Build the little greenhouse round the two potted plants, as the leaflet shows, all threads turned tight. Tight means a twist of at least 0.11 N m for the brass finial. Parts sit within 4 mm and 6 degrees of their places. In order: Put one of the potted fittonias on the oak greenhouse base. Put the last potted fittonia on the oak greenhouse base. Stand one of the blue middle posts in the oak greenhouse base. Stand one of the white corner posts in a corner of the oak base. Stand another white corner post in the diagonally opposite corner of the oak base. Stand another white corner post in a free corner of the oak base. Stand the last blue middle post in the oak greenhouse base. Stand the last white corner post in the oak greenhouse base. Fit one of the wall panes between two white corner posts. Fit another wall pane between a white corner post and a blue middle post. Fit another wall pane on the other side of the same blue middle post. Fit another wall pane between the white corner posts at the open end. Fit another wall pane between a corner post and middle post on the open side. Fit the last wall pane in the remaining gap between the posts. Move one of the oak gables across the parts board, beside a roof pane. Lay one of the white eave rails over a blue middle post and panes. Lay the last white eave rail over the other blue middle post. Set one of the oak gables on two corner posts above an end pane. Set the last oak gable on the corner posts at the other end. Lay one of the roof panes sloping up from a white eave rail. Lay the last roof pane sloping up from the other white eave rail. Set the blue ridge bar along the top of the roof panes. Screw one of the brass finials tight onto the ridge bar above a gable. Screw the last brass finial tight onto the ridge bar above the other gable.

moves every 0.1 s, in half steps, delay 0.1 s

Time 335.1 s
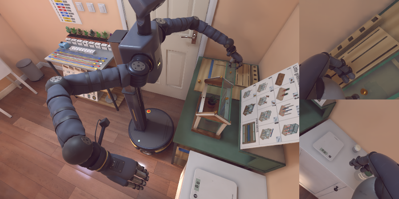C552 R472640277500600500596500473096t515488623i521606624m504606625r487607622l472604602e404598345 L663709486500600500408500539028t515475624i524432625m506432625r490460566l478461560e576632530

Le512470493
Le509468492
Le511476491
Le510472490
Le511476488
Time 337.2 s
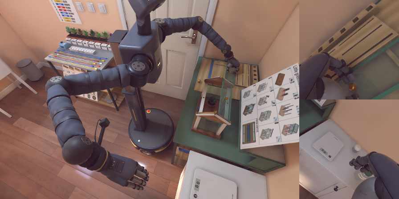C552 R472640276500600500596500473096t515488623i521606624m504606625r487607622l472604602e404598345 L663721486500600500407500538023t515473624i524435625m506435625r490460566l478461560e580629523

Lt500495500i500505500m500505500
Lt500495500i500505500m500505500
Lt500495500i500506500m500505500
Lt500494500i500506500m500505500
Lt500494500i500502500m500505500
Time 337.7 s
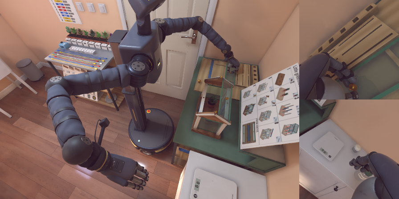C552 R472640276500600500596500473096t515488623i521606624m504606625r487607622l472604602e404598345 L663721486500600500407500538011t515468625i524442626m506442625r490460566l478461560e580629523

Lt500497499i500502499m500501499
Lt501493497i499504498m500502498r500500499l501500499
Lt501489496i498506498m499504497r500500497l501500497
L500502500t501487496i498507498m499506497
L500494500r500500497
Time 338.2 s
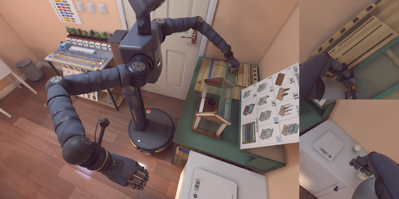C552 R472640276500600500596500473096t515488623i521606624m504606625r487607622l472604602e404598345 L663721485500600500407500538007t515466624i524444626m506443625r490460565l479461559e580629523

L501488502r500500497l501500497
L501482502
L500480500r500500497
Lr500500497l500500498
hold
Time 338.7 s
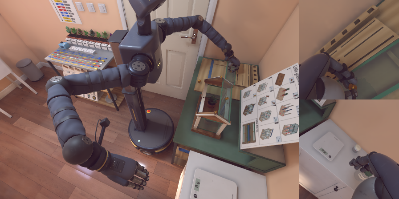C552 R472640277500600500596500473096t515488623i521606624m504606625r487607622l472604602e404598345 L663718486500600500407500538006t514465624i524444626m506444625r490460561l479461555e580627524

hold
Lm500505498r500499498l500499498
L500494500
L500478500500506500500
L500456500500514503500r499499499l500499499
L497434497501522504500
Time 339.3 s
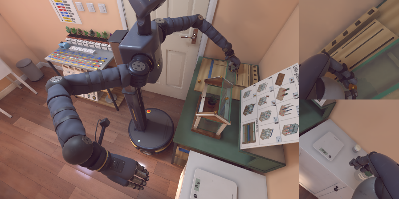C552 R472640276500600500596500473096t515488623i521606624m504606625r487607622l472604602e404598345 L663716486500600500408500539006t514465624i524444626m506444625r491459557l479460552e580626525

L496416495502530506500
L496410493504534507500t502489497i499507497r500498499l500499500
L494414492505536506500e499470506
L493418488505536506500
L490422488505536506500
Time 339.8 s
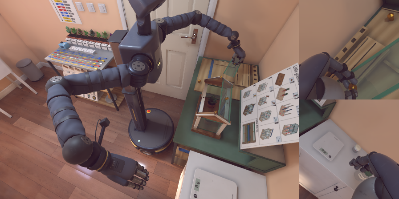C552 R472640277500600500596500473096t515488623i521606624m504606625r487607622l472604602e404598345 L662695484496600504422494562006t515465624i524445625m506444625r490457556l478458551e578620530

L487428485505536506500
L483432480505536506500
L481436477505536506500
L478440474507536505500
L476446471507536505500e508470481
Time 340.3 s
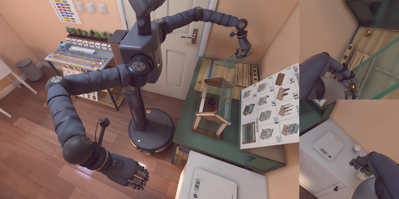C552 R472640277500600500596500473096t515488623i521606624m504606625r487607622l472604602e404598345 L658676480493599510447488584005t515465624i524445625m506444625r490457556l478458551e579615528

L472450466507536505500e508472481
L468458461507536502500e507480484
L466466458507536502500e509484482
L463474458507536502500e510486481
L462474457507536502500e508482481
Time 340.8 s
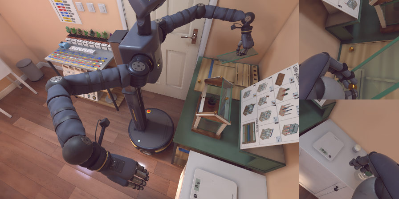C552 R472640276500600500596500473096t515488623i521606624m504606625r487607622l472604602e404598345 L651665472496598518476481595005t515465624i524445625m506444625r490457556l478458551e581609523

L462478457508536501500
L462478457508536501500
L462478457507536502500
L460480458506536501500
L460480458507536499500
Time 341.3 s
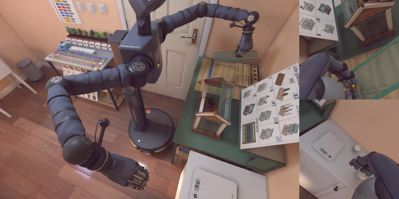C552 R472640276500600500596500473096t515488623i521606624m504606625r487607622l472604602e404598345 L640658460503596526512474596005t515465624i524445625m506444625r490457556l478458551e583605518

L460482458509534498500
L460484455506534498500
L460484455506536498500e507482474
L460486458506536498500e507478471
L460488458507536496500
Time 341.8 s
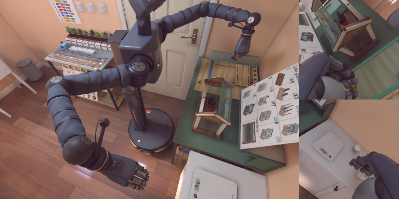C552 R472640276500600500596500473096t515488623i521606624m504606625r487607622l472604602e404598345 L630653448515594529542467585005t515465624i524445625m506444625r490457556l478458551e585601512

L457490458507536496500
L459488456505536496500
L459490456505536496500
L459492456505534496500
L456496456506534495500
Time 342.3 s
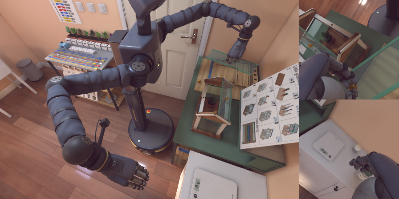C552 R472640276500600500596500473096t515488623i521606624m504606625r487607622l472604602e404598345 L619650436528592528566461564005t515465624i524445625m506444625r490457556l478458551e587598504

L456496456505536493500e503486466
L457498455503536495500e502486465
L456500453503536495500e502490462
L453502453502536493500e502492462
L455502454502536493500
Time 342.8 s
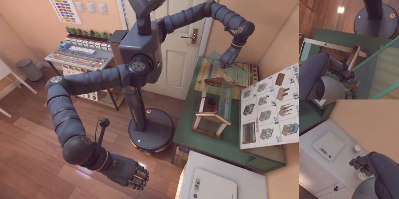C552 R472640276500600500596500473096t515488623i521606624m504606625r487607622l472604602e404598345 L609650425540589521580455540005t515465624i524445625m506444625r490457556l478458551e587595495

L453504453502536493500
L452508451502536493500
L454510450501536494500
L451510450501536494500e497496453
L449510448499534493500e495492450
